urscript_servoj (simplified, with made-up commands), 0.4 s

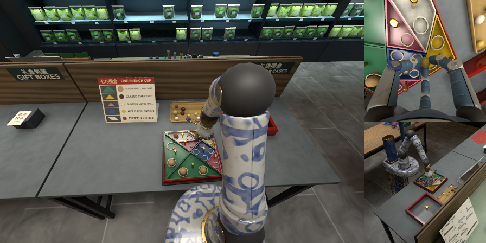R joints -12 23 -11 125 12 19 52, 480 15 83, 22 0 -98, 49 -86 11, 17, tips 0 -16 146, 15 8 146, -14 8 146. Torso joints 579. Base. Camera 17 147 750, 65 -3 -76, -5 -100 0
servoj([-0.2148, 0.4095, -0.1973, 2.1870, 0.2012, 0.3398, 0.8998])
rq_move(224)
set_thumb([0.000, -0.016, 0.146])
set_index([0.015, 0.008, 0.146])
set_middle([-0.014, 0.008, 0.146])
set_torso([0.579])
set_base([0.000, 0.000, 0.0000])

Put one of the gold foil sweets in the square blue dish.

servoj([-0.1704, 0.4430, -0.1551, 2.2552, 0.2360, 0.2457, 0.8640])
rq_move(250)
set_thumb([0.000, -0.009, 0.143])
set_index([0.004, 0.002, 0.140])
set_middle([-0.002, 0.001, 0.140])
